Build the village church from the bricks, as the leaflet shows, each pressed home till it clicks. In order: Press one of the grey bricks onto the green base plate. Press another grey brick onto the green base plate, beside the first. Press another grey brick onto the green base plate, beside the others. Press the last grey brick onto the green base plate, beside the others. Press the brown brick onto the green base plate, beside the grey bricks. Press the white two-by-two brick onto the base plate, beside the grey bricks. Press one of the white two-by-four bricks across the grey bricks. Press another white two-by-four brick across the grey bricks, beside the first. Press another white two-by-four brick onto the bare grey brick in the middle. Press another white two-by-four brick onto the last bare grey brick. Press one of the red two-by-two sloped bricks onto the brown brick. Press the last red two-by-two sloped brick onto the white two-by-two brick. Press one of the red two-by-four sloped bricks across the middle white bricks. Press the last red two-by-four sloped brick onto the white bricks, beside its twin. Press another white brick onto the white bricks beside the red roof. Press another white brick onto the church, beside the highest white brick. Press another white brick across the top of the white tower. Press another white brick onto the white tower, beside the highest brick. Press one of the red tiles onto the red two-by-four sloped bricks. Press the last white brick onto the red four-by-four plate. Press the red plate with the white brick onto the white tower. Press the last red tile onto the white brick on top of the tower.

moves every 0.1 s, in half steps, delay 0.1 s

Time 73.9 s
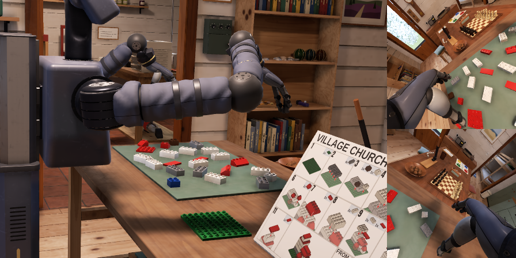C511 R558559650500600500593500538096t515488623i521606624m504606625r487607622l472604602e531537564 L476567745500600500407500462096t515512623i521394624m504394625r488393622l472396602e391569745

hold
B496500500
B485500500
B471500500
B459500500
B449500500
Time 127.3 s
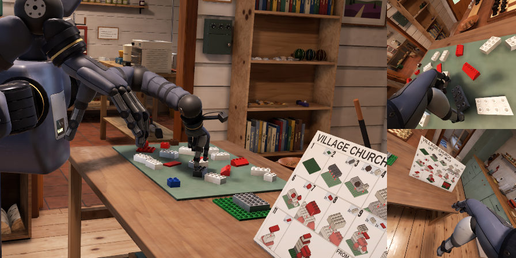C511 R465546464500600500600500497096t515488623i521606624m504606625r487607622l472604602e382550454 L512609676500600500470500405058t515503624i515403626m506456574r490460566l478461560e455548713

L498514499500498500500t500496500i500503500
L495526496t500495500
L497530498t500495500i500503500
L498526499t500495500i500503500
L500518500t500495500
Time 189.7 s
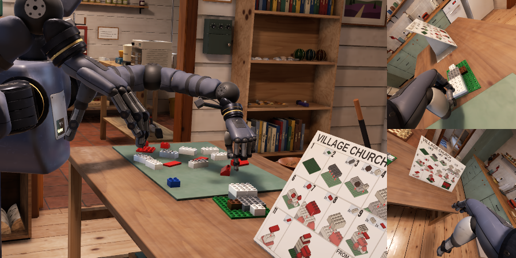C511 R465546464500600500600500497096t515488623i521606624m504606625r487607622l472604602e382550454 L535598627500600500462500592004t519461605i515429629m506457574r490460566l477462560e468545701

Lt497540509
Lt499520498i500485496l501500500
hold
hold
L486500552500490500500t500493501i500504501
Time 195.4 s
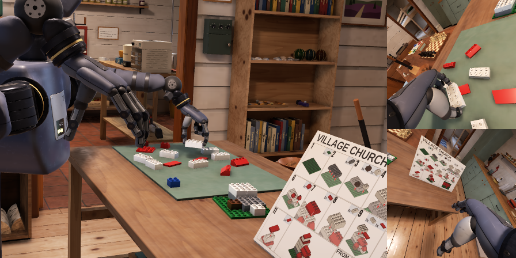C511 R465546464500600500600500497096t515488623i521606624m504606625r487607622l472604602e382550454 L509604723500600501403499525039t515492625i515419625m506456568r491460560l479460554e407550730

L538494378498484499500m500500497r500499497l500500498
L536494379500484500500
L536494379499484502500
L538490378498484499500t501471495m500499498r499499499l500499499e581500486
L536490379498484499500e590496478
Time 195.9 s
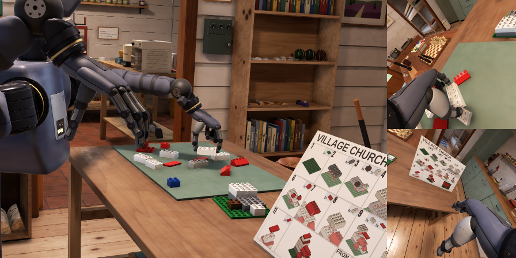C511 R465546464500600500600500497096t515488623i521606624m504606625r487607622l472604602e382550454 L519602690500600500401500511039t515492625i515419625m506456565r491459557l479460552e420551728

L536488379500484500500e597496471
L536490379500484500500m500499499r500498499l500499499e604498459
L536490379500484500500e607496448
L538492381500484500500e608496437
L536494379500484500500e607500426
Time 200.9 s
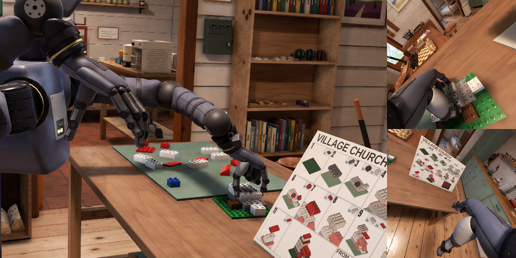C511 R465546464500600500600500497096t515488623i521606624m504606625r487607622l472604602e382550454 L545612605500600499404499471039t514490624i513418624m506455563r490457556l478458551e485556671

L500498500t500501500i500499500
Lt500502500i500498500
L500494500t500502500i500497500
L504476505t500503500i500496500
L508460516t501511499i501488500m500501505r500502504l500502504
L522460547500498500500t501513500i501487501m500502507r500501504l500501503
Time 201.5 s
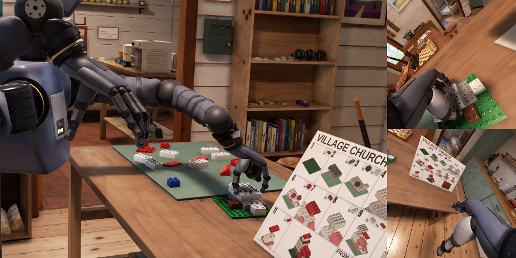C511 R465546464500600500600500497096t515488623i521606624m504606625r487607622l472604602e382550454 L546609606500600499404500471045t514494624i513413625m506455563r490457556l478458551e485555671

L535470579502496501500t501509500i502492501m500501508r500502507l501502506
L547482604500494500500t500502500m500500506l500500503e480486553
L552494613500494500500t500498500m500500505r500500504l500500503e477490553
L553500618500496500500r500500502l500500502e479496547
L550500619500496500500r500500502
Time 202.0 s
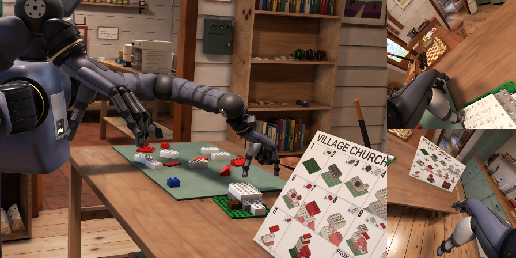C511 R465546464500600500600500497096t515488623i521606624m504606625r487607622l472604602e382550454 L557603630499600500405499467059t515504624i515403626m506456573r490459564l478460557e480551682

L541498621501494498500
L528500625r500500502l500500501
L513502628500496500500e464498553
L498502629498496499500
L490500628500496500500
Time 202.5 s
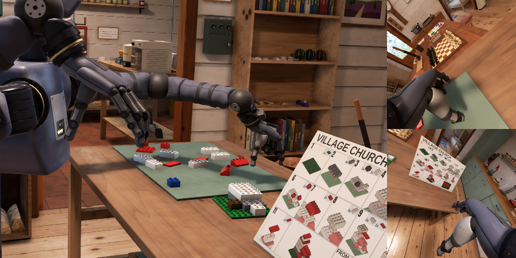C511 R465546464500600500600500497096t515488623i521606624m504606625r487607622l472604602e382550454 L565603663499600500407499464058t515503624i515403626m506456574r490459566l478460559e473551695

L483502628500496500500l501501501
L476500625
L462500622500498500500e439494557
L446500617
L434498610
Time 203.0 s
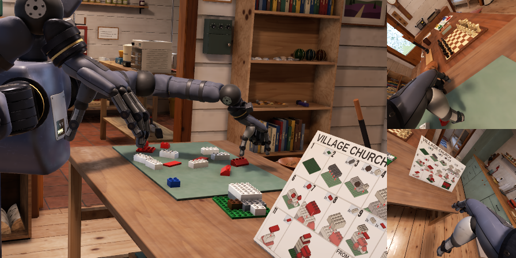C511 R465546464500600500600500497096t515488623i521606624m504606625r487607622l472604602e382550454 L557604697500600500408499461058t515503624i515403626m506456574r490459566l479461560e459552710

L427500606
L426500604500498500500
L429502597
L437508586
L454518563
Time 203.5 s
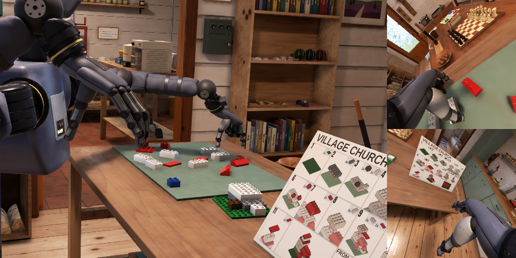C511 R465546464500600500600500497096t515488623i521606624m504606625r487607622l472604602e382550454 L538604725500600500408500461058t515503624i515403626m506456574r490459566l479461560e437552723

L470526543
L484524521
L495516506
hold
L501502498
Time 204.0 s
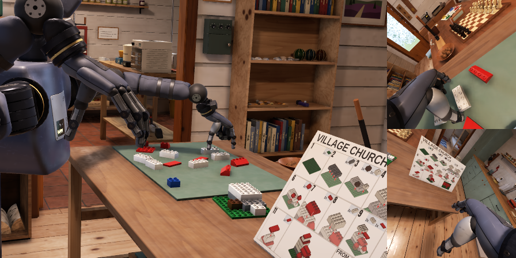C511 R465546464500600500600500497096t515488623i521606624m504606625r487607622l472604602e382550454 L533609733500600500408500461058t515503624i515403626m506456574r490459566l479461560e430553726

hold
hold
L497514498500498500500t500494501i500503500
L495528494i500504500
L496532495t500494500i500504500
L498526499i500504500
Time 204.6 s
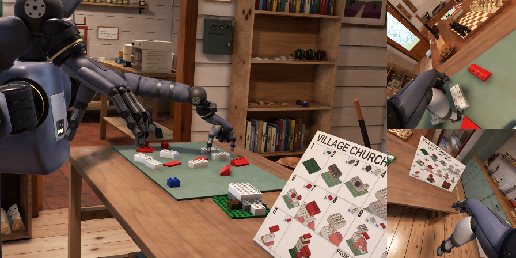C511 R465546464500600500600500497096t515488623i521606624m504606625r487607622l472604602e382550454 L532612732500600500408500460053t515500625i515406626m506456574r490459566l479461560e430553726

L500518500t500497500i500504500
L500510500t500496500i500504500
Lt500495500i500504500
Li500504500
Lt500496500i500504500
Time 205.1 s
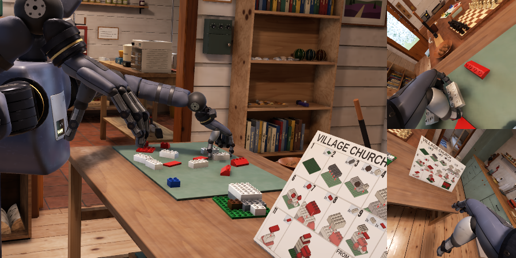C511 R465546464500600500600500497096t515488623i521606624m504606625r487607622l472604602e382550454 L532616732500600500408500460045t515494624i515412626m506456574r490459566l479461560e430554726

Lt500496500i500504500
L500500500t500496500i500504500
Lt500496500i500504500r500500499
L500496500t501485499i501515499m500500498r500500497l500500498
L501476496t502475497i502525497m500500497
L501456488t502473496i502527496m500500497r500500497l501500497e498482503
L503446460t502471495i502528495m500500497r500500497l501499497e503482500
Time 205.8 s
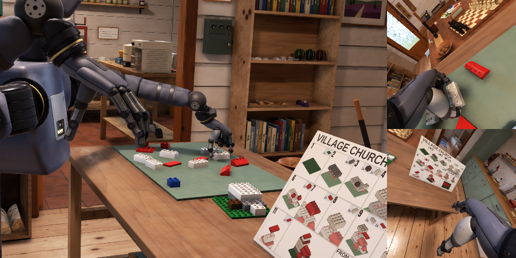C511 R465546464500600500600500497096t515488623i521606624m504606625r487607622l472604602e382550454 L532613731500600500408500460038t515489624i515417626m506456572r490459564l479461558e430552726

L507450425500502500500m500500497
L510468397m500500497r500500497l500500498
L515484381500504500500i503528495m500500497r500500497l500500498
L516494374
L514494372500504500500m500500497r500499497l500499498
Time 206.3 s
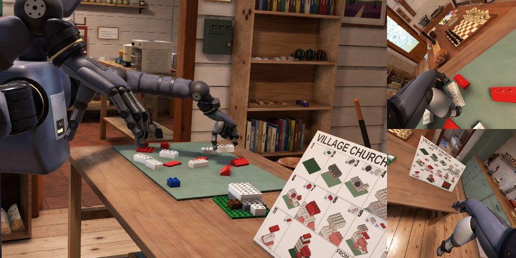C511 R465546464500600500600500497096t515488623i521606624m504606625r487607622l472604602e382550454 L534604710500600500408500461037t515489624i515417626m506456568r490460560l479461555e434551725

L513492374500504500500e558498474
L513494374500504500500m500500497l500499498e561494469
L516492374499504502500m500499498r499499498
L514490372499504502500
L513488374500504500500
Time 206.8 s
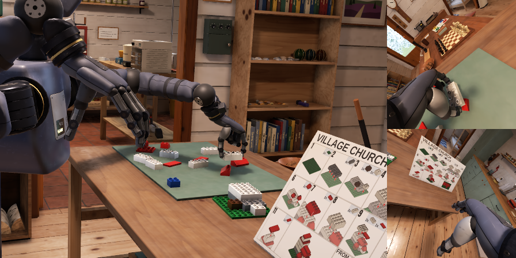C511 R465546464500600500600500497096t515488623i521606624m504606625r487607622l472604602e382550454 L539602673500600500406500465038t515489624i515417626m506456564r490458557l479459552e454551714

L513490374500504500500m500499499r500499499l500499499e574492438
L514490375500504500500
L514490375500504500500
L513496374500504500500
L513498374500504500500e562496412
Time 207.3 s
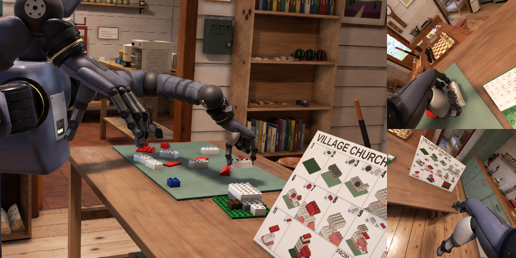C511 R465546464500600500600500497096t515488623i521606624m504606625r487607622l472604602e382550454 L542599639500600500405500468038t515489624i515417626m506455563r490457556l478458551e473551695

L514498372500504500500
L514498375500504500500
L513502384498504499500
L510506397e531500410
L508516423500502500500
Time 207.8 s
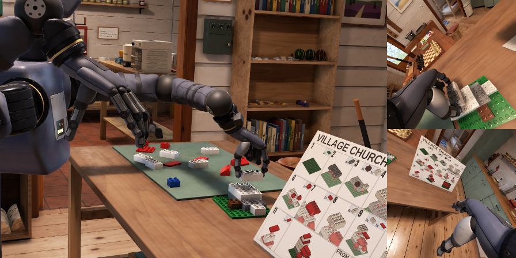C511 R465546463500600500600500497096t515488623i521606624m504606625r487607622l472604602e382550454 L546600606500600500404500471038t515489625i515417626m506455563r490457556l478458551e485551669

L505524451
L501526478
L499518494
L500508500
hold
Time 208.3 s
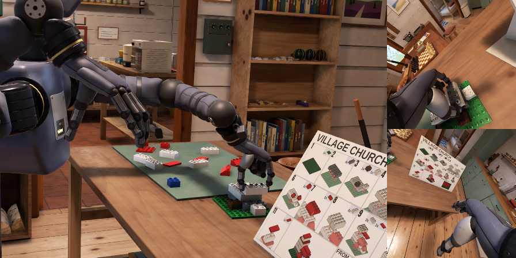C511 R465546464500600500600500497096t515488623i521606624m504606625r487607622l472604602e382550454 L547605597499600500404499472038t515489625i515417626m506455563r490457556l478458551e487553662

hold
hold
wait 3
L500510503
L502518504498498499500
L501522506
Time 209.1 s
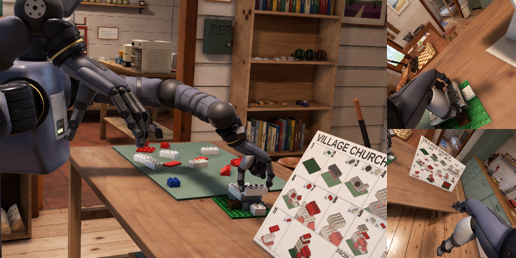C511 R465546464500600500600500497096t515488623i521606624m504606625r487607622l472604602e382550454 L547606597500600500404500472038t515489625i515417626m506455563r490457556l478458551e487554663

L500520507
L499516504
L499510502
L499508502
L499506502
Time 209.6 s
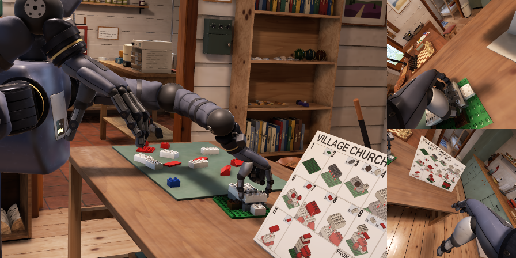C511 R465546464500600500600500497096t515488623i521606624m504606625r487607622l472604602e382550454 L547610598500600499404500471038t515489625i515417626m506455563r490457556l478458551e486556663

L500504500
L500502500
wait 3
L500512500t502460489i504540489
L500522500500500503500t503455487i505545486
L500528500499500504500t504453485i506546485
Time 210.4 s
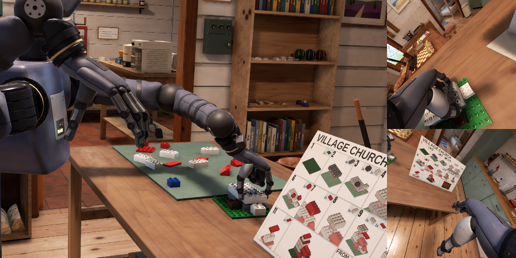C511 R465546464500600500600500497096t515488623i521606624m504606625r487607622l472604602e382550454 L547611598500600499404500471038t515489624i515417625m506455563r490457556l478458551e486557664

L500536503498500506500i506546485
L501536506
L502528504501498506500
L502514501502500501500
L502500501502500497500e500492503
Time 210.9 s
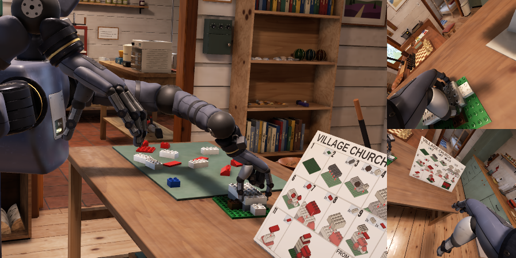C511 R464546464500600500600500497096t515488623i521606624m504606625r487607622l472604602e382550454 L547612598498600498404498470037t515487624i516416625m506455563r490457556l478458551e486558663

L502498501502500497500e500488503
hold
hold
hold
hold
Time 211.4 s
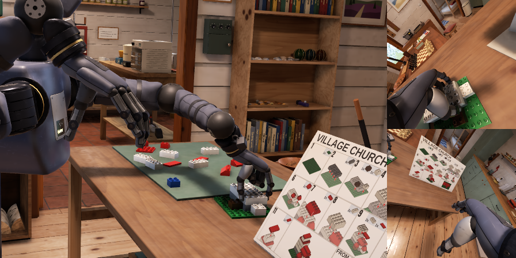C511 R465546464500600500600500497096t515488623i521606624m504606625r487607622l472604602e382550454 L547612598500600499405499470037t515487624i518415625m506455563r490457556l478458551e486557663

L501498498t503465491i501537492
Lt501488499i500513499
L500496500t500501500i500499500
L499492502t501502500i501498500
L497476508500498500500t501502500i501497500
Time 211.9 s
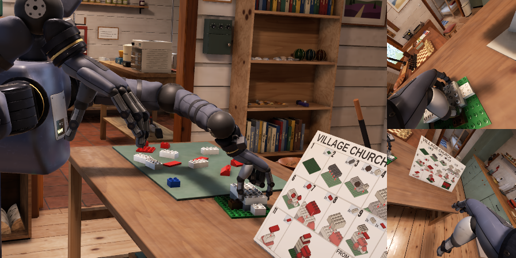C511 R465546464500600500600500497096t515488623i521606624m504606625r487607622l472604602e382550454 L547611598500600499404500470040t515490624i518413625m506455563r490457556l478458551e486556663

L492462517500492500500t500503500i500496500
L481460548501480498500t500513499i499490500m500501505r500500503l500502504
L468468581502466501500t500510500i498493500m500502507r500501503l500501503
L459482604502454501500t500506500i498498500m500501508r500502507l501502506e480490565
L454494616500448500500i498503500m500501507r500501503e475496569
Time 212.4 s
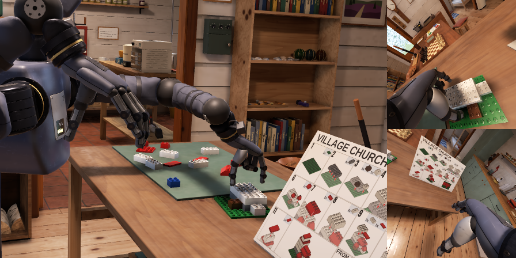C511 R465546463500600500600500497096t515488623i521606624m504606625r487607622l472604602e382550454 L542603610500600500412500453055t515500624i517405625m506456568r490458558l478460554e485553670

Re497500500 L451500621500446500500l500500503e470504573
L450502622500446503500t500499500m500500503r500500502l500500502e467498570
L451502621500446503500r500500503l500500502e465474569
Re501500498 L452500622502446501500e460446565
L451502624502446501500r500500502e453442565
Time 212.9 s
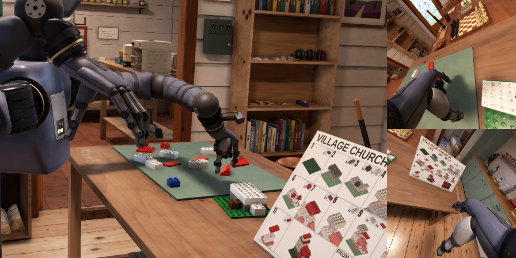C511 R465546464500600500600500497096t515488623i521606624m504606625r487607622l472604602e382550454 L529603642501600499444500417052t515499624i515408625m506456574r490459564l478461558e476551690

L450500622502446501500r500500502l501500501e451452558
Re497500500 L451502621500446503500e446464557
L452502622500444503500r500501501e444486558
L451502624500444503500e438500558
L450504622502446501500e435506556
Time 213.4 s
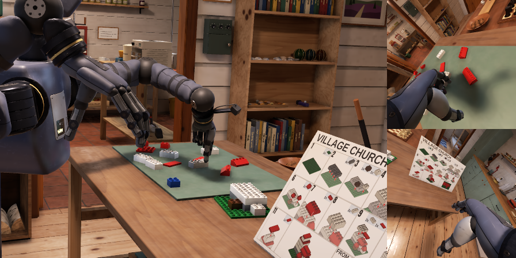C511 R465546464500600500600500497096t515488623i521606624m504606625r487607622l472604602e382550454 L516603675500600499491499400052t515499624i515408625m506456574r490460566l479461560e462540706

L451502621502446501500
L452502619500446500500
L452502619500448500500
L452502619502448501500
L452502619502446501500
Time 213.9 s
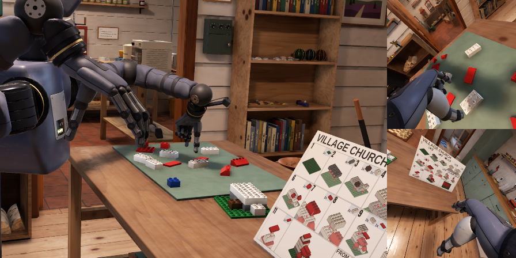C511 R465546464500600500600500497096t515488623i521606624m504606625r487607622l472604602e382550454 L503604707501600499540499408052t515499624i515408625m506456574r490460566l479461560e444544720

L452502619502446501500
L452502619500448500500e458502516
L452500619500448500500
L452500619502448501500
L452502616502448501500
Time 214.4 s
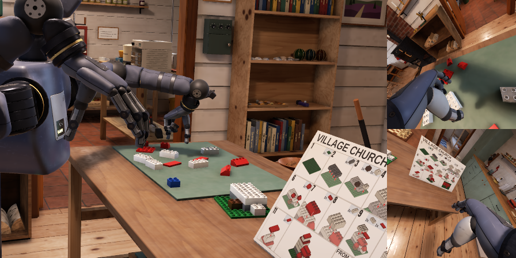C511 R465546464500600500600500497096t515488623i521606624m504606625r487607622l472604602e382550454 L490604740500600499579499439052t515499624i515408625m506456574r490460566l479461560e432546725

L456504610503450500500
L461506598503456500500
L472516574503468500500
L482524547502480501500
L493524522502490501500
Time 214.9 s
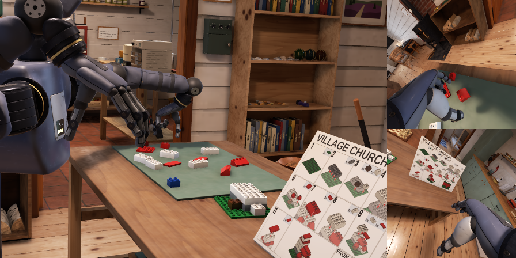C511 R465546464500600500600500497096t515488623i521606624m504606625r487607622l472604602e382550454 L479607765500600500597500474052t515499624i515408625m506456574r490460566l479461560e432548725

L500516507
L500508500
hold
hold
hold
